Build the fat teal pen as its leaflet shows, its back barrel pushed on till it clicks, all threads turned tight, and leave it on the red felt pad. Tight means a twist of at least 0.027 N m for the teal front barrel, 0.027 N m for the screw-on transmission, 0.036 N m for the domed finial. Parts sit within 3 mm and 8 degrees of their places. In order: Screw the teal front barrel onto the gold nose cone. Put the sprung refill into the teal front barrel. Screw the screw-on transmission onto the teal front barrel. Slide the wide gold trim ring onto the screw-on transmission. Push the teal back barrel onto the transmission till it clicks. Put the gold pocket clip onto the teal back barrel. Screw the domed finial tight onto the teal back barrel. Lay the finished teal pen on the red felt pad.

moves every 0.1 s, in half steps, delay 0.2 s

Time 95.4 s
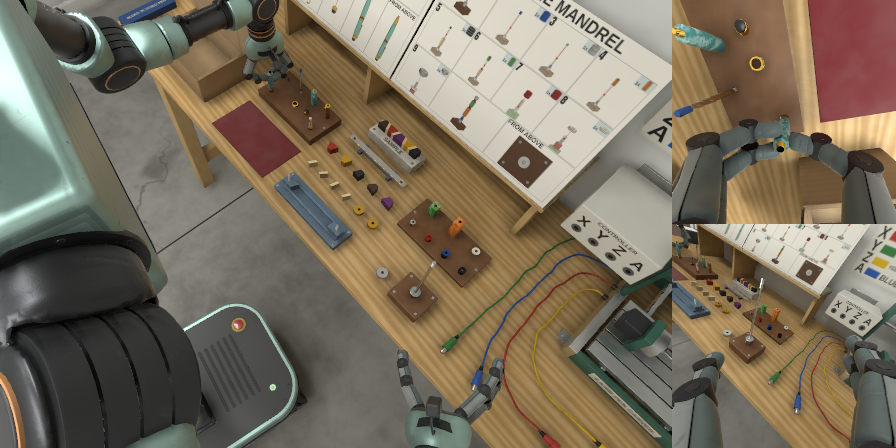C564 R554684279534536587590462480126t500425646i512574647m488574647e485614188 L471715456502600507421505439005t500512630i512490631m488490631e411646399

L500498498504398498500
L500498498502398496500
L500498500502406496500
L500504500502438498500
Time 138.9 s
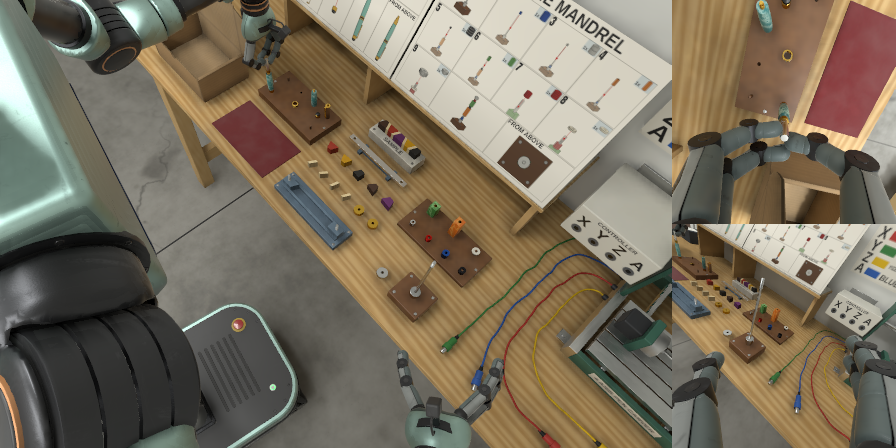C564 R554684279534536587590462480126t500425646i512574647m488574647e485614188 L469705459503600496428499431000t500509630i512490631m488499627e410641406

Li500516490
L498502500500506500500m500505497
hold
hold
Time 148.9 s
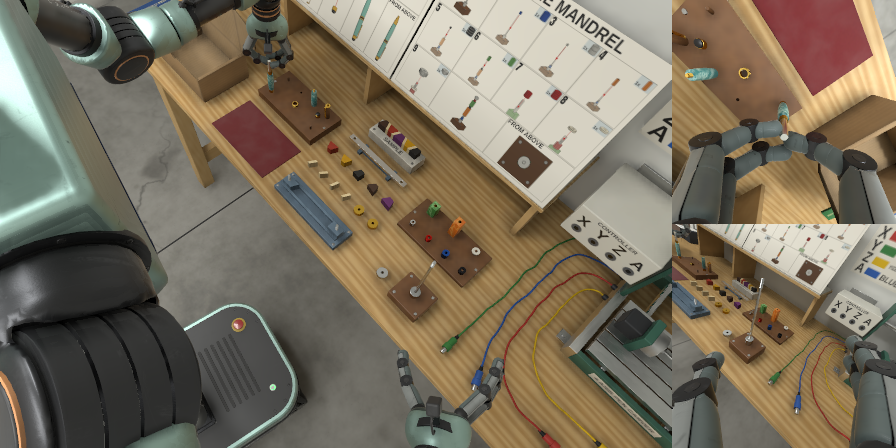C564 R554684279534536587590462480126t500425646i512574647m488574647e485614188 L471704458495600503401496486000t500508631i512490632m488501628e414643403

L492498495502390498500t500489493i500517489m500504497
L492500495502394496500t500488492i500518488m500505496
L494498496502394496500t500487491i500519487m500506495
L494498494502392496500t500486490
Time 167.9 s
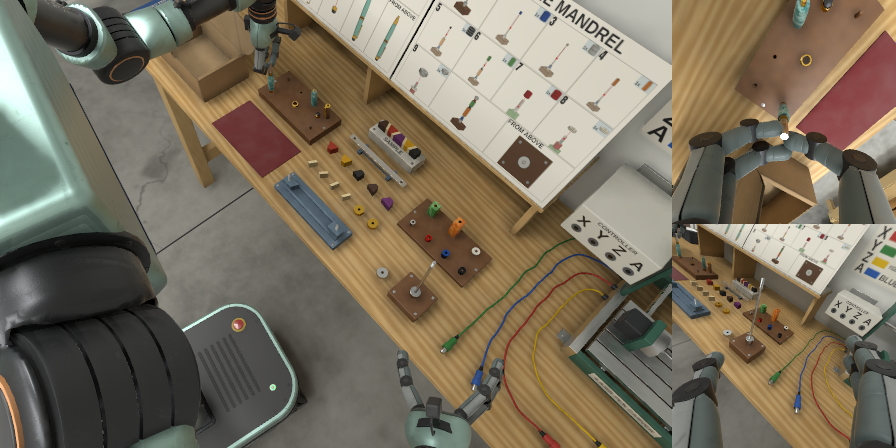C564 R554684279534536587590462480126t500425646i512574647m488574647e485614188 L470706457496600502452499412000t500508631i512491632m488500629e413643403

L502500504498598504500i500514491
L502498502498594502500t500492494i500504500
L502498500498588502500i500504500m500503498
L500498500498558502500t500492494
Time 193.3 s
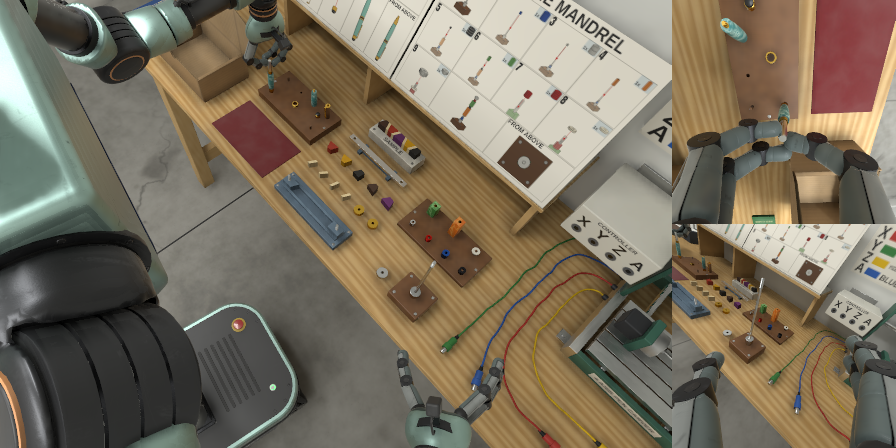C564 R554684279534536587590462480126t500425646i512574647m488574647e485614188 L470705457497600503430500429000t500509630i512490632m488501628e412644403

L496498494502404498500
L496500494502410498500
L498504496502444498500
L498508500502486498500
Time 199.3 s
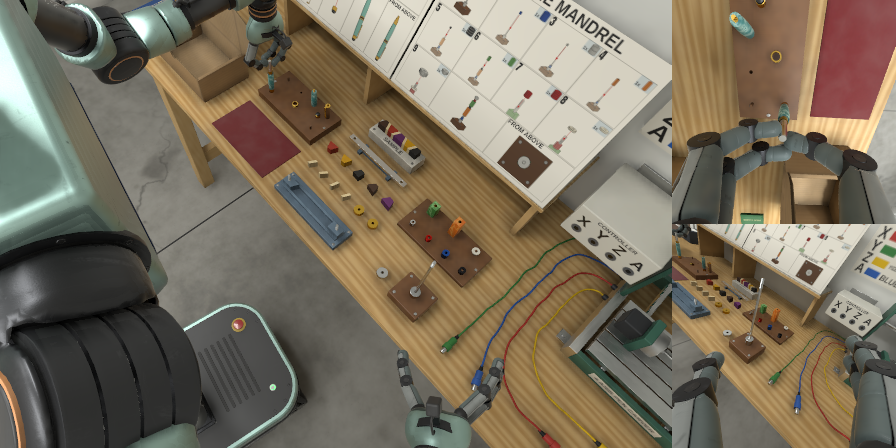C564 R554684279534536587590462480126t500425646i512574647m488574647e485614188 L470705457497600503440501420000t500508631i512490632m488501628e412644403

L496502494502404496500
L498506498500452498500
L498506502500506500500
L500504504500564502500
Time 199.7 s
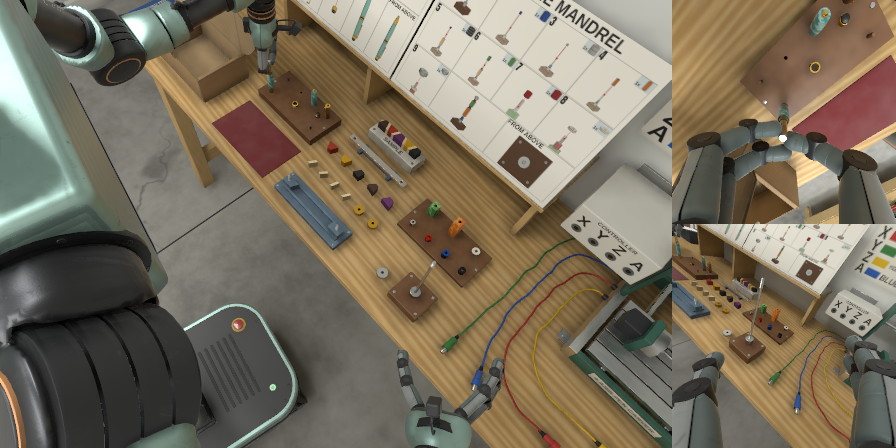C564 R554684279534536587590462480126t500425646i512574647m488574647e485614188 L470705456498600503499503400000t500508631i512490632m488501628e411644402

L498504504498602504500
L500502506498614504500
L502502506498616504500
L502502504496618504500
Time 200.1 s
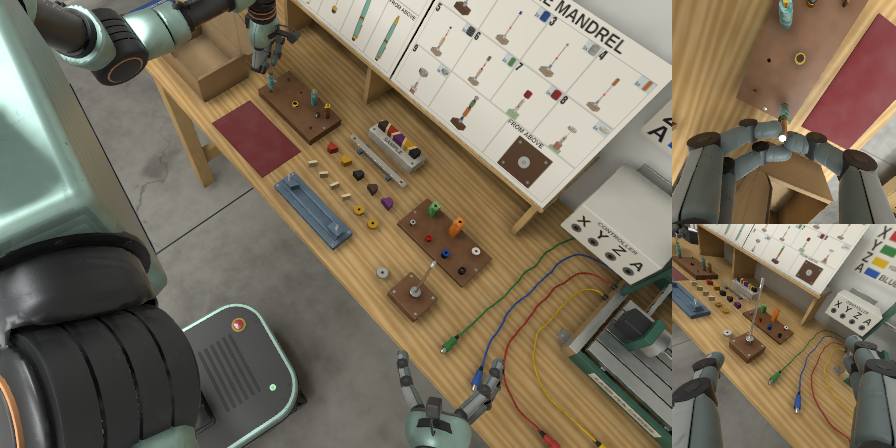C564 R554684279534536587590462480126t500425646i512574647m488574647e485614188 L470706457497600503443501418000t500508631i512490632m488501628e412644402

L502502502496604504500
L500502500498566502500
L498502500500526500500
hold
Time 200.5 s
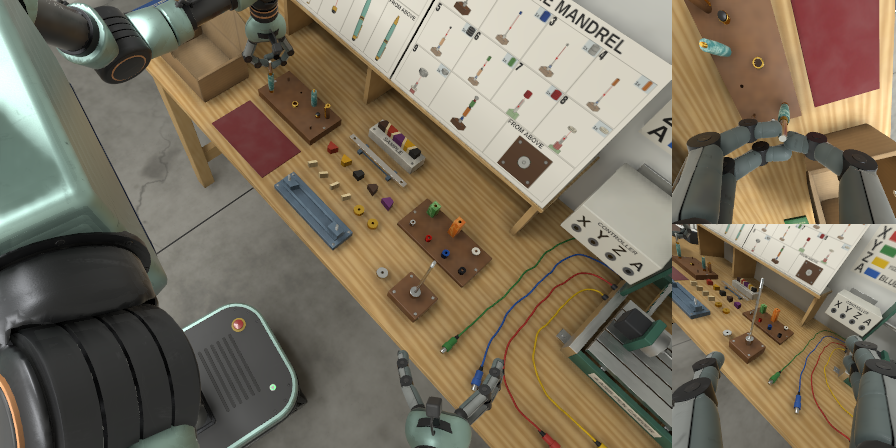C564 R554684279534536587590462480126t500425646i512574647m488574647e485614188 L471706458497600503404498473000t500508631i512490632m488501628e414643403

hold
L498496500
L498490500
L498490500
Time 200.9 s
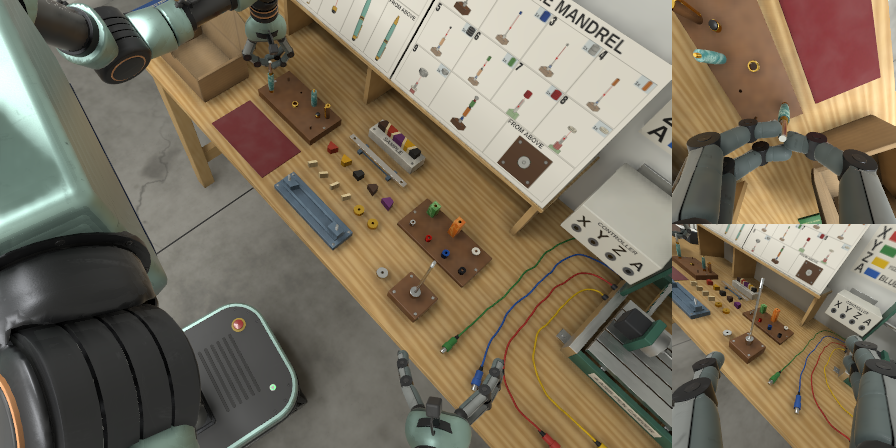C564 R554684279534536587590462480126t500425646i512574647m488574647e485614188 L471705458497600503403498475000t500508631i512490632m488501628e413643403

hold
hold
hold
L496498498502454498500
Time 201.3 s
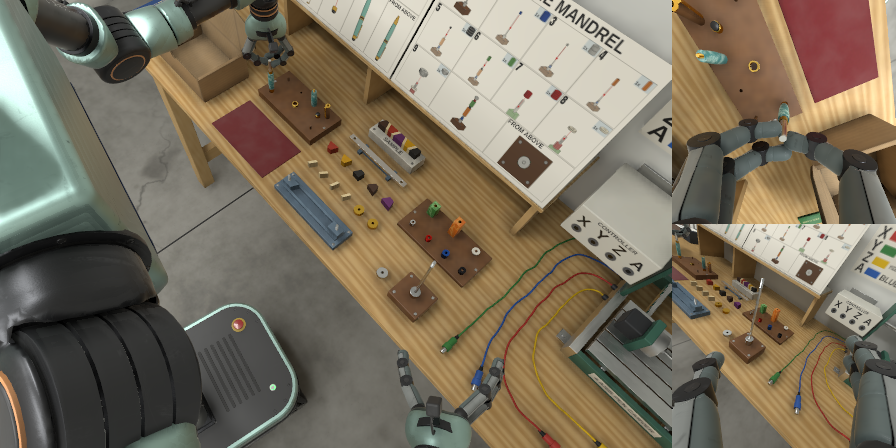C564 R554684279534536587590462480126t500425646i512574647m488574647e485614188 L471704458497600503403498475000t500508631i512490632m488501628e413643403

L494498498502406496500
L492498495502388496500
L494498496502384496500
L494498494502384496500
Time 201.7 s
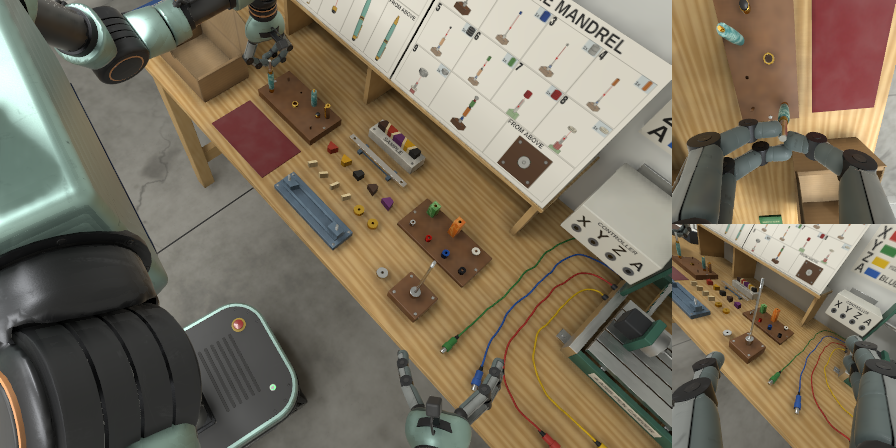C564 R554684279534536587590462480126t500425646i512574647m488574647e485614188 L470704457497600503436501423000t500508631i512490632m488501628e412644403

L496498494502384496500
L496502496502418498500
L498508498
L498508500500524500500
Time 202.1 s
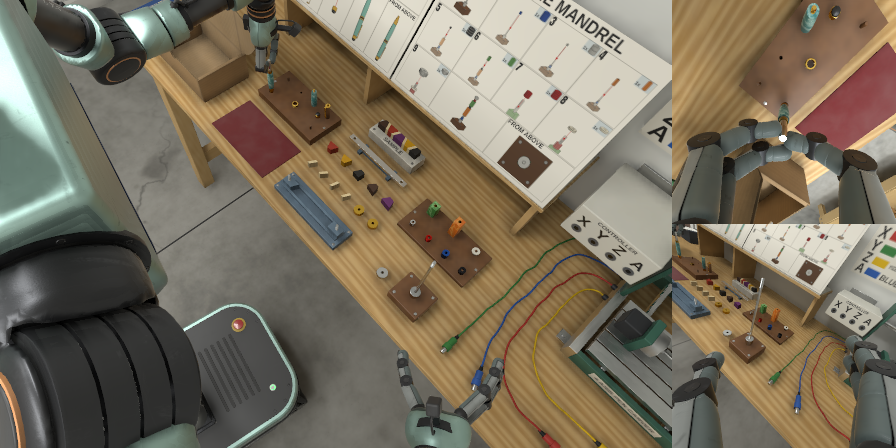C564 R554684279534536587590462480126t500425646i512574647m488574647e485614188 L470705456497600503496503400000t500508631i512490632m488501628e411644402

L500504504498576502500
L498502506498606504500
L500500506498614504500
L502500504498614502500
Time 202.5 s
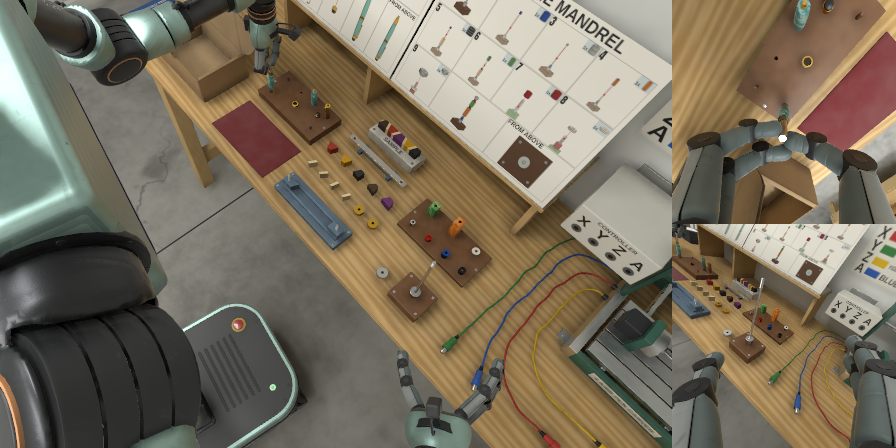C564 R554684279534536587590462480126t500425646i512574647m488574647e485614188 L470706457497600503456501410000t500508631i512490632m488501628e412644402

L504500504498614502500
L502498502498580502500
L500492500498534502500
L498490500500476500500
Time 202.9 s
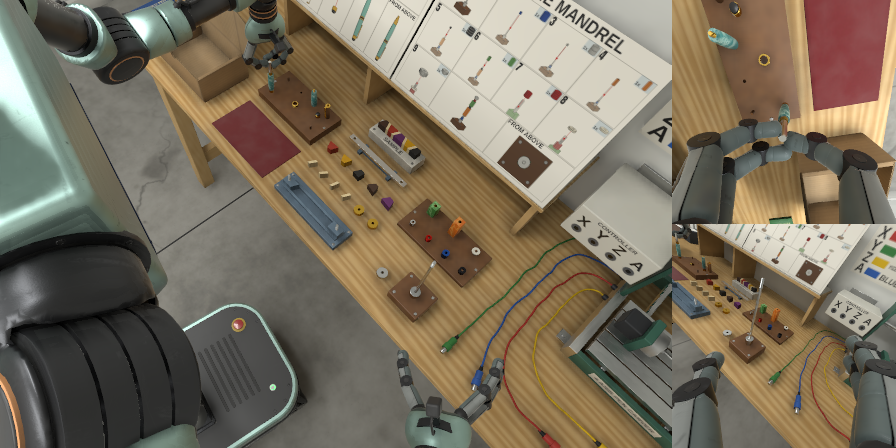C564 R554684279534536587590462480126t500425646i512574647m488574647e485614188 L471705457498600503407499464000t500508631i512490632m488501628e413644403

L496490498502424498500
L492496495504394496500
L492498495504388496500
L494498494502388496500
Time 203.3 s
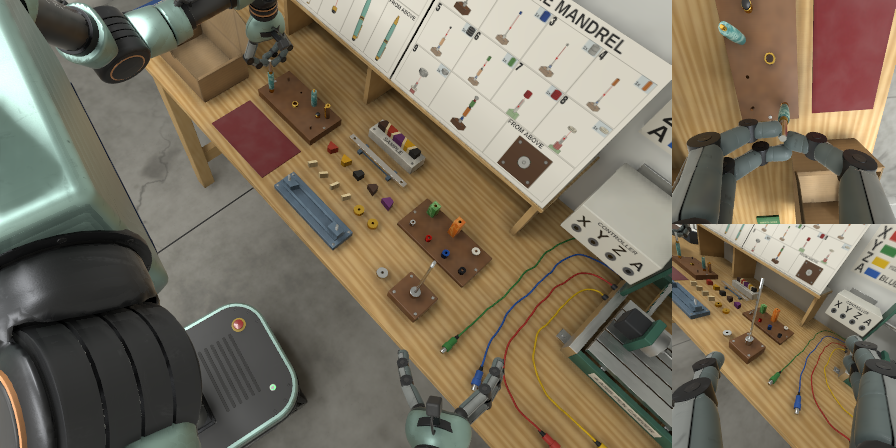C564 R554684279534536587590462480126t500425646i512574647m488574647e485614188 L470704457497600503437501422000t500508631i512490632m488501628e412644403

L496500494502386496500
L496504496502418496500
L498508498502464498500
L498506502500524500500
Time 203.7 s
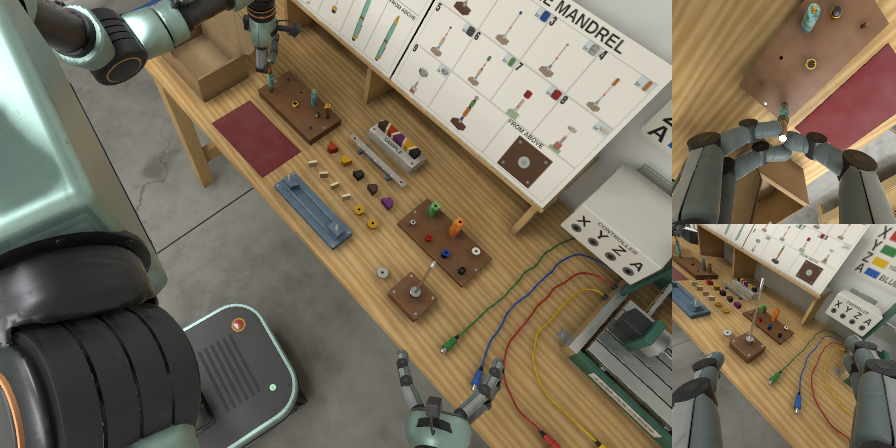C564 R554684279534536587590462480126t500425646i512574647m488574647e485614188 L470705456498600503496503400000t500508631i512490632m488501628e411644402

L498502504498578502500
L498502506498606504500
L502502506498616504500
L504502504498616504500
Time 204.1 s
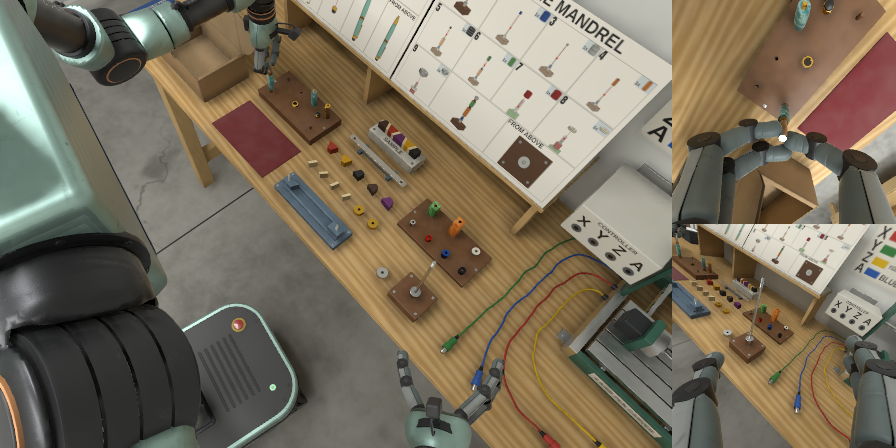C564 R554684279534536587590462480126t500425646i512574647m488574647e485614188 L470706457498600503447501415000t500508631i512490632m488501628e412644402

L502502504498614504500
L502498502498582502500
L500492500
L496490500500476500500
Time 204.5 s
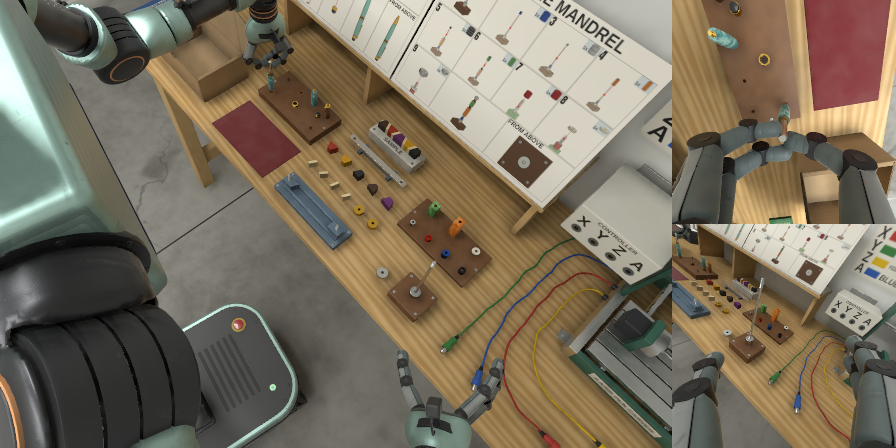C564 R554684279534536587590462480126t500425646i512574647m488574647e485614188 L471705457498600503406499467000t500508631i512490632m488501628e413643403

L494492498502424498500t500487492m500506495
L494496496502394496500
L494498494504384496500
L494498494504388496500
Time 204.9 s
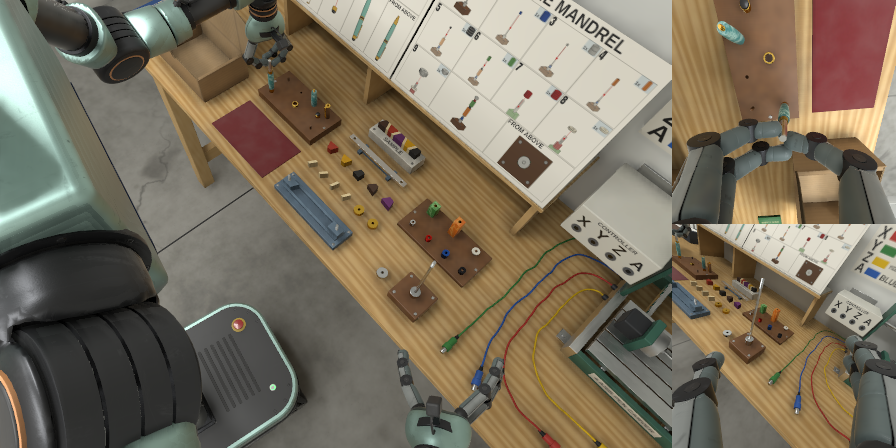C564 R554684279534536587590462480126t500425646i512574647m488574647e485614188 L470705457498600503430500428000t500508631i512490632m488501628e412644403

L496500494502388496500
L496502496502418496500
L498506498500464498500
L498508500500526500500
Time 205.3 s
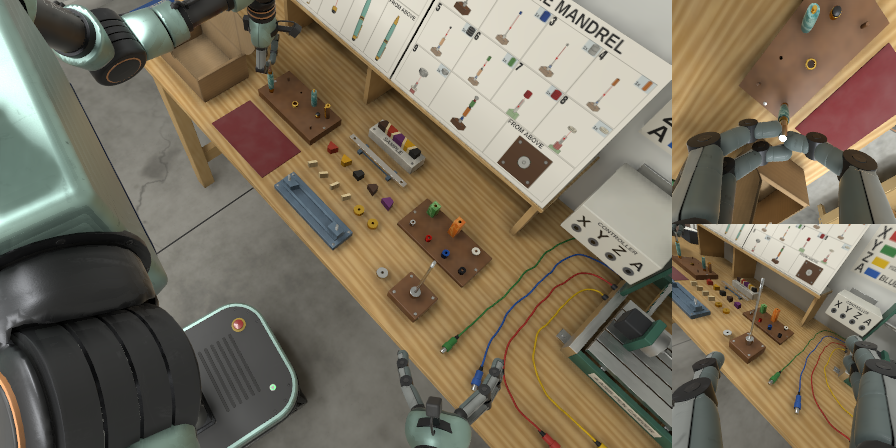C564 R554684279534536587590462480126t500425646i512574647m488574647e485614188 L470705456498600503497503400000t500508631i512490632m488501628e411644402

L500504504498578502500
L498502506498606504500
L500502506498612504500
L502502506498614504500
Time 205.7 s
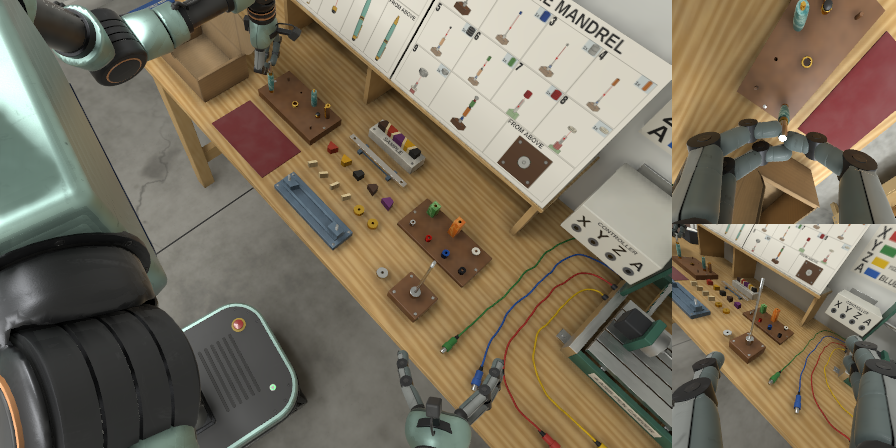C564 R554684279534536587590462480126t500425646i512574647m488574647e485614188 L470706457498600503447502415000t500508631i512490632m488501628e412644402

L502502504498614504500
L500502502498580502500
L500502500498538502500
hold
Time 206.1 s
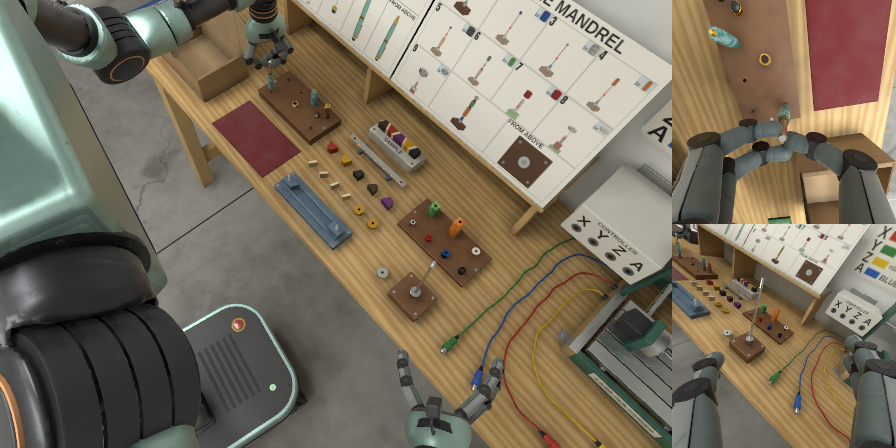C564 R554684279534536587590462480126t500425646i512574647m488574647e485614188 L471706458498600503407499464000t500508631i512490632m488501628e413643403

L498502500500502500500
hold
L496498500
L496492500
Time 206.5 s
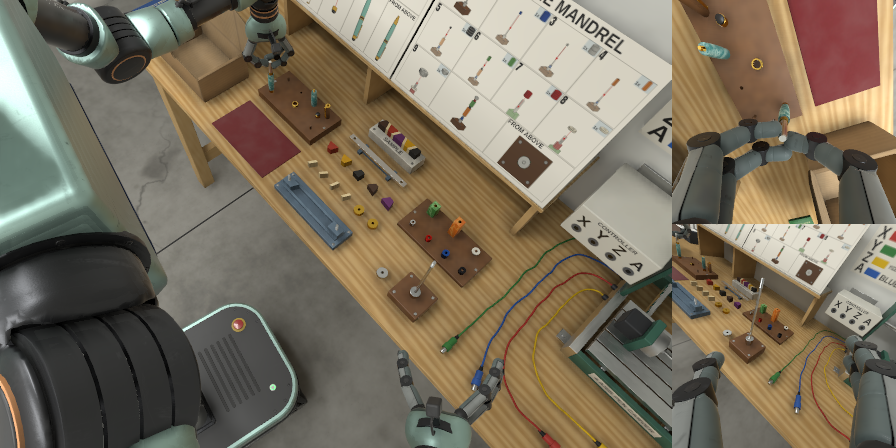C564 R554684279534536587590462480126t500425646i512574647m488574647e485614188 L471706458498600503405499468000t500508631i512490632m488501628e413643403

L498490500
hold
hold
hold
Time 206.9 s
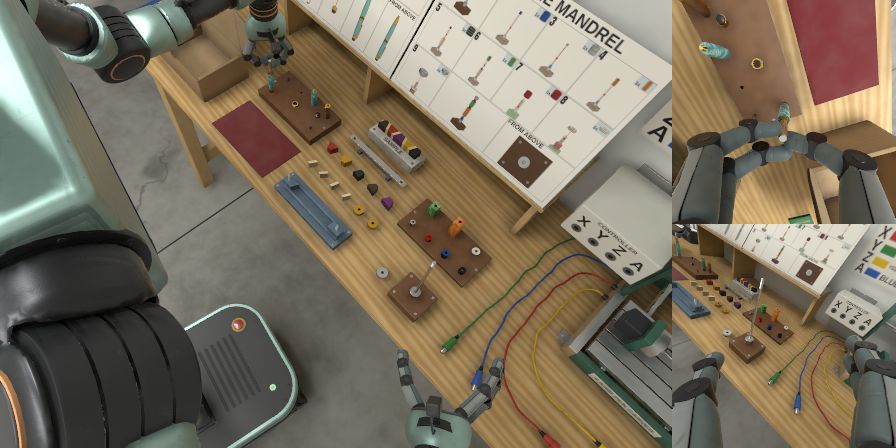C564 R554684279534536587590462480126t500425646i512574647m488574647e485614188 L471705458498600503405499468000t500508631i512490632m488501628e413643403

L496498498502454498500
L494498498502408498500
L492498495502386496500
L494498496502386496500
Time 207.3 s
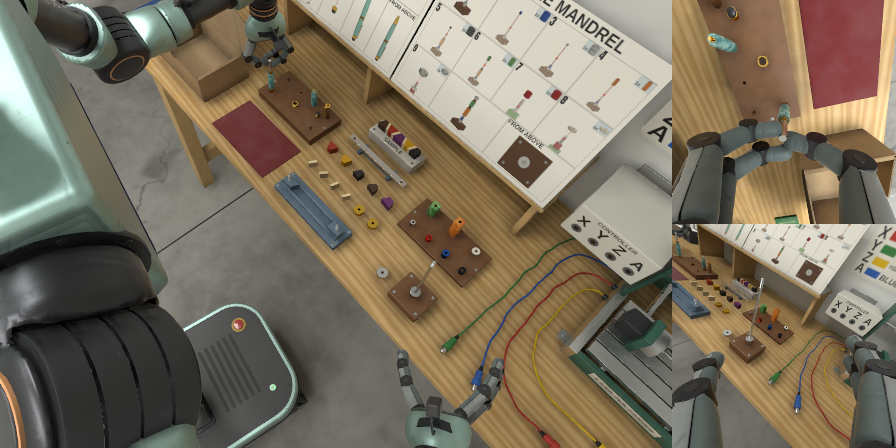C564 R554684279534536587590462480126t500425646i512574647m488574647e485614188 L470704457497600503427500431000t500508631i512490632m488501628e413644403

L494498494504388496500
L497500492504394496500
L498504494502434498500
L498508498500480498500
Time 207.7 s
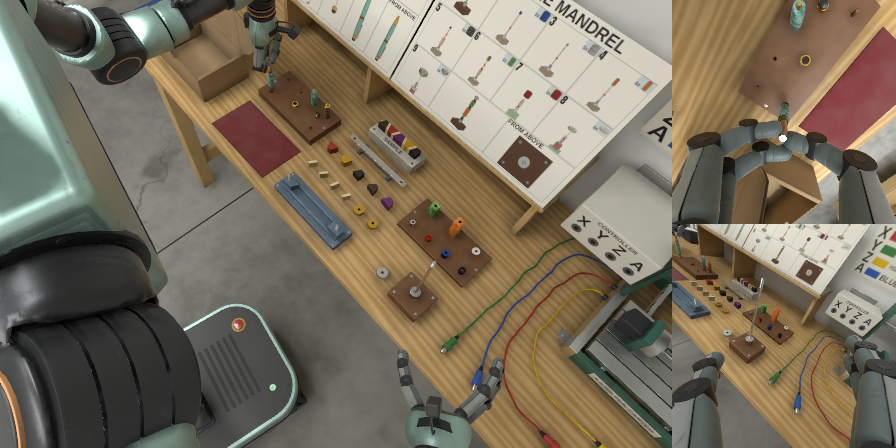C564 R554684279534536587590462480126t500425646i512574647m488574647e485614188 L470704456497600503488503401000t500508631i512490632m488501628e411644402

L498506504498536500500
L498502506498578502500
L500502506498602504500
L500500504498606504500
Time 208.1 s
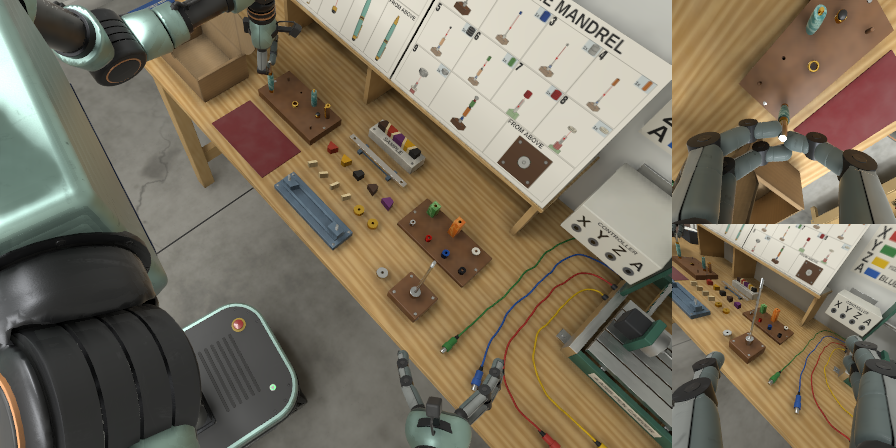C564 R554684279534536587590462480126t500425646i512574647m488574647e485614188 L470706456498600503473502404000t500508631i512490632m488501628e412644402

L502500504498606504500i500520486
L502502504498604504500
L502502502498604502500
L502500500498596502500
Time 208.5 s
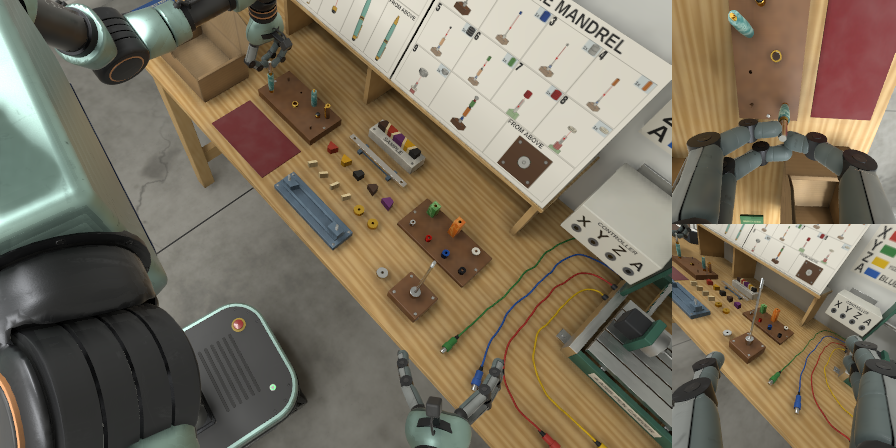C564 R554684279534536587590462480126t500425646i512574647m488574647e485614188 L471706457497600503414499449000t500508631i512490632m488501628e413644403

L500496500498560502500
L500492500500518502500
L496490500502462498500
L494492498502420496500
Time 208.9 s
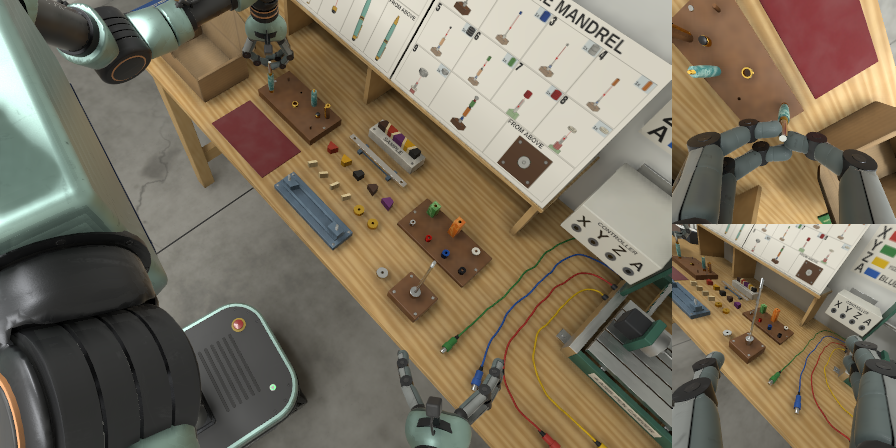C564 R554684279534536587590462480126t500425646i512574647m488574647e485614188 L471705458497600503400497491000t500509631i512490632m488501628e414643403

L492496495502402496500
L492496497502396496500
L494498498502396496500
L494500496502396498500
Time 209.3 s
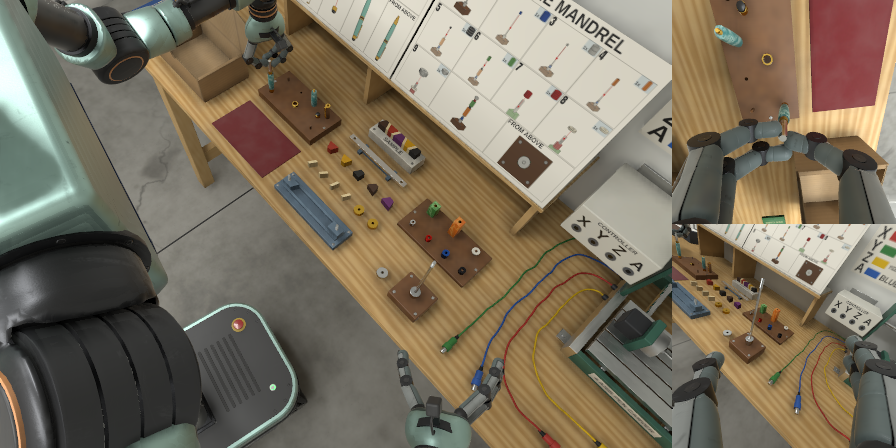C564 R554684279534536587590462480126t500425646i512574647m488574647e485614188 L470704457498600503426501433000t500508631i512490632m488501628e412644403

L496500494502396498500
L496500494502404496500
L498504496502440496500
L498508498500484498500
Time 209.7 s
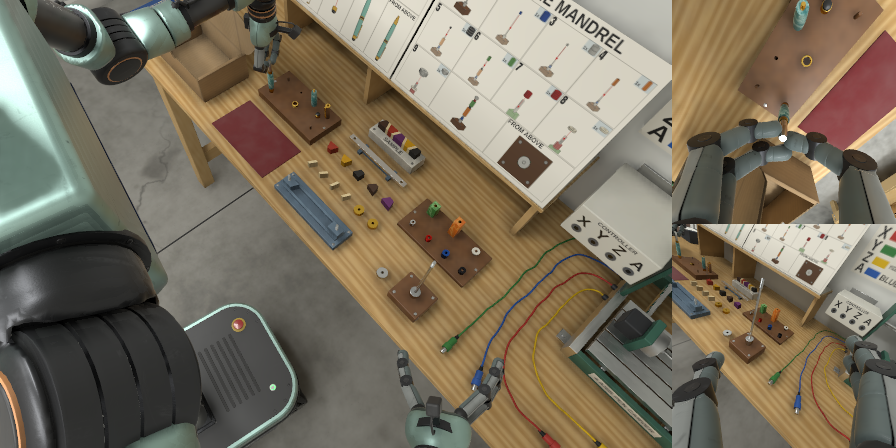C564 R554684279534536587590462480126t500425646i512574647m488574647e485614188 L470705456497600503490503401000t500508631i512490632m488501628e411644402

L498506502500538502500
L498502504498580504500
L500502506498600504500
L500502506498606502500
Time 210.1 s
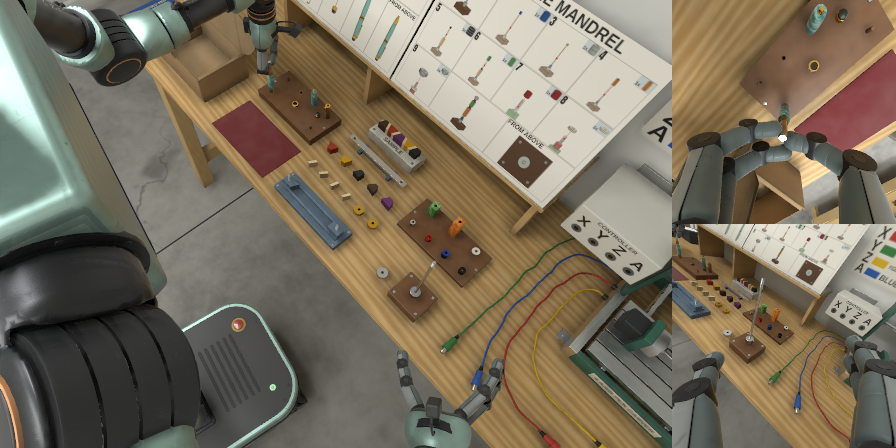C564 R554684279534536587590462480126t500425646i512574647m488574647e485614188 L470705456497600503463502407000t500508631i512490632m488501628e412644402

L500502504498604502500
L500502504498606504500
L502502502498604504500
L504502502498598504500
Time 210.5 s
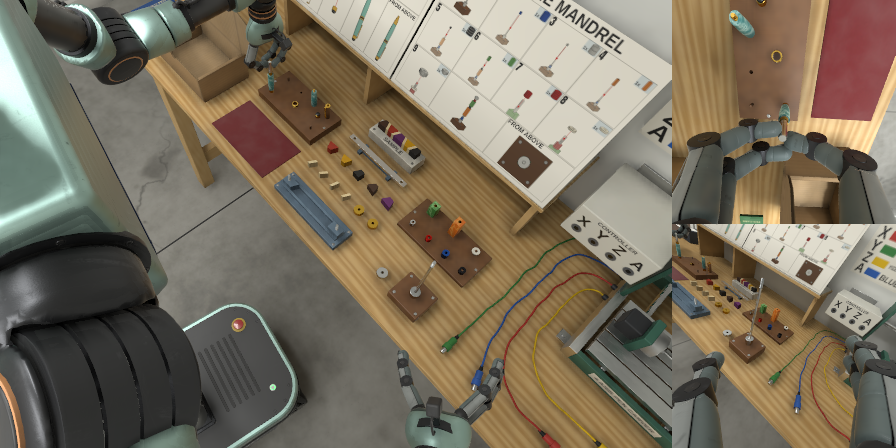C564 R554684279534536587590462480126t500425646i512574647m488574647e485614188 L471705458498600503410499457000t500508631i512490632m488501628e413644403

L502502502498564502500
hold
Lt500486491
hold
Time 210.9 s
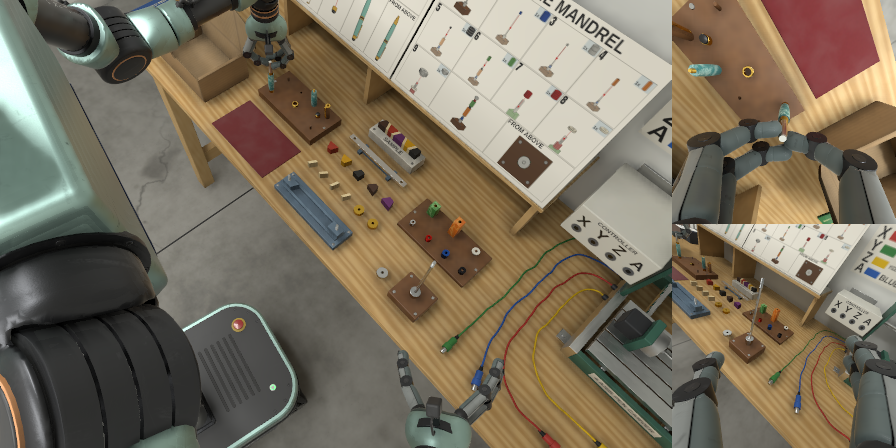C564 R554684279534536587590462480126t500425646i512574647m488574647e485614188 L471706458498600503400498493000t500508631i512490632m488501628e414643403

hold
L498496498
L498490498
hold
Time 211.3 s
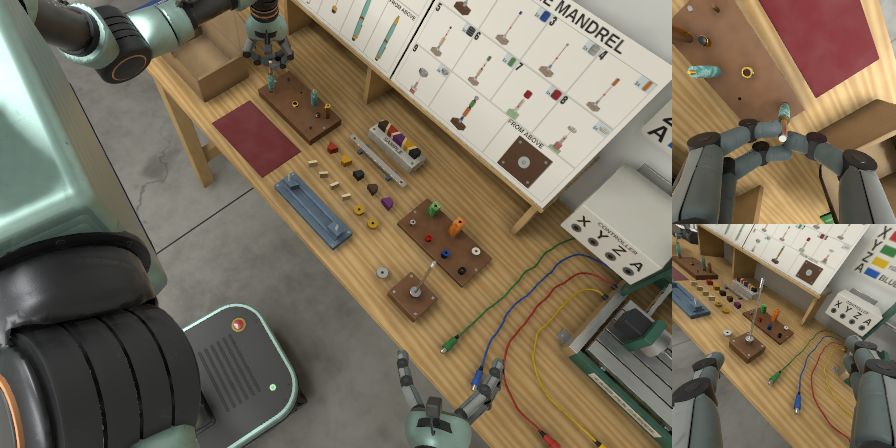C564 R554684279534536587590462480126t500425646i512574647m488574647e485614188 L471705458498600503400498493000t500508631i512490632m488501628e414643403

hold
hold
hold
hold
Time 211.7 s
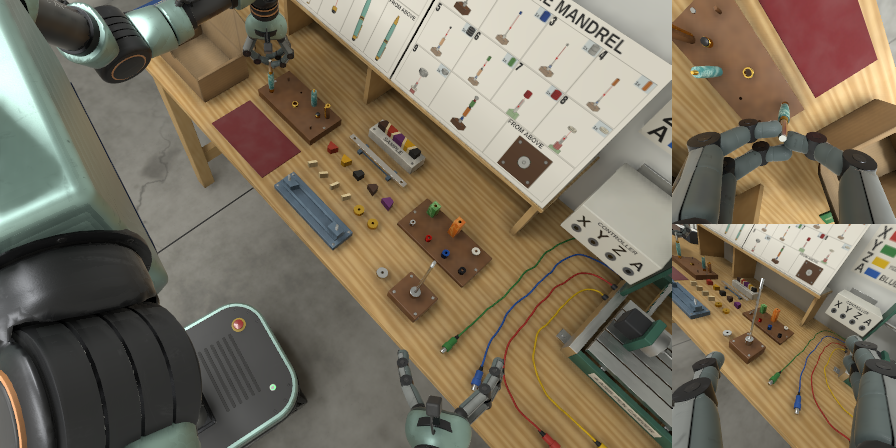C564 R554684279534536587590462480126t500425646i512574647m488574647e485614188 L471704458498600503400498493000t500508631i512490632m488501628e413643403

L496498500500458500500
L494498500502418498500
L492498497502398496500
L492498495502396496500
